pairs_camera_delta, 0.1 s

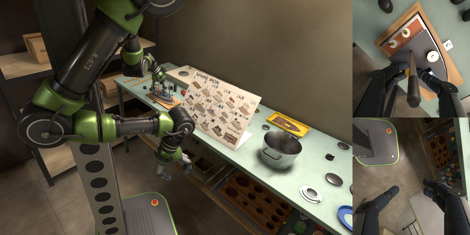R 3 205 782, 25 72 65, 90 -41 11, 49, tips 0 -34 146, 12 32 147, -12 32 147. L -120 -172 1458, -5 81 59, 100 3 4, 13, tips 0 16 144, 12 -13 146, -12 -15 146. Base. Camera 775, 4 -81 -59

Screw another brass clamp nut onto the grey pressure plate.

R: position x=+0 y=+0 z=+0 grip=+1 thumb thumb_x=+0 thumb_y=+0 thumb_z=+0 index index_x=+0 index_y=+0 index_z=+0 middle middle_x=+0 middle_y=+0 middle_z=+0 | L: position x=+0 y=+0 z=+0 rotation rx=+0.2 ry=-4.3 rz=-2.5 grip=+1 thumb thumb_x=+0 thumb_y=+1 thumb_z=+0 index index_x=+0 index_y=-1 index_z=+0 middle middle_x=+0 middle_y=-1 middle_z=+0 | base forward=+0 left=+0 turn_left=+0.0
